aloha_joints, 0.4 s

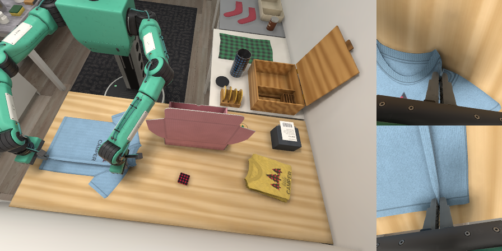R joints 91 12 -99 46 -83 84 -56, 801 -123 23, 0 0 -100, 100 0 0, 4. L joints 101 23 -122 53 115 -74 114, 796 263 23, 0 0 -100, 100 0 0, 4. Torso joints 514. Base. Camera 984 529 888, -46 1 -89, -11 99 7
[1.755, 0.398, -2.125, 0.917, 2.005, -1.294, 1.981, 0.04, 1.589, 0.203, -1.732, 0.798, -1.454, 1.459, -0.984, 0.03, 0.514, 0.000, 0.000, 0.000]

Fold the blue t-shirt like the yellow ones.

[1.757, 0.398, -2.125, 0.917, 2.005, -1.294, 1.981, 0.01, 1.590, 0.203, -1.732, 0.799, -1.454, 1.460, -0.984, 0.01, 0.514, 0.000, 0.000, 0.000]
